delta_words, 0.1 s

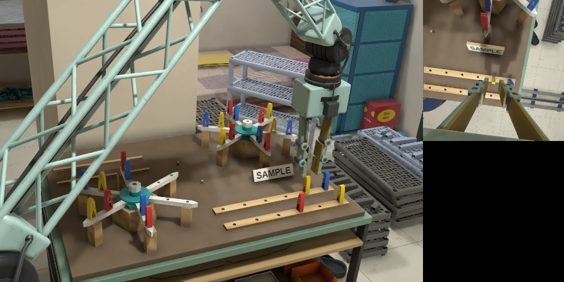R 294 660 1192, 0 100 0, 92 0 38, 32. Base. Camera 1538, 2 45 89, 100 -5 0

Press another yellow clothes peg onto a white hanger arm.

R down 21 B500500500
